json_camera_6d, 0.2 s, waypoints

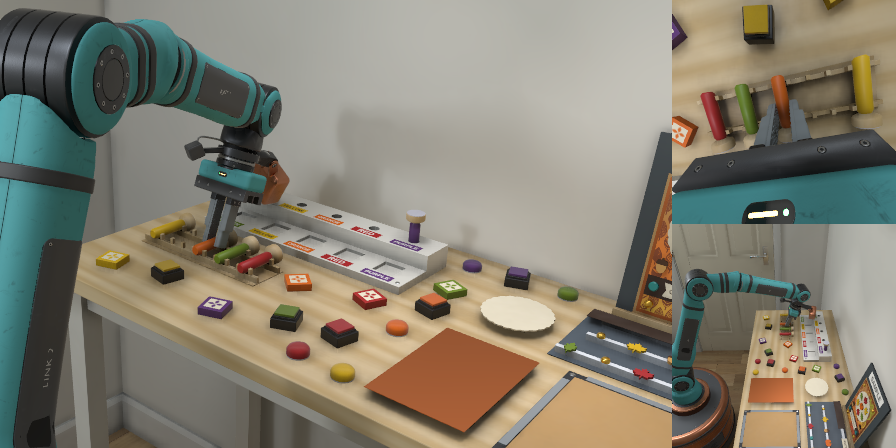R -199 24 1399, -27 96 7, -80 -26 54, 16. Base. Camera 1380, 5 -93 -37
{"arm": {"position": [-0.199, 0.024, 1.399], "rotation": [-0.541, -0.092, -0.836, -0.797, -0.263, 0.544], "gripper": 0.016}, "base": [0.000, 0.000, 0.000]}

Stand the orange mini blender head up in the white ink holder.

{"arm": {"position": [-0.182, -0.021, 1.389], "rotation": [-0.631, 0.108, -0.768, -0.766, -0.237, 0.597], "gripper": 0.008}, "base": [0.000, 0.000, 0.000]}
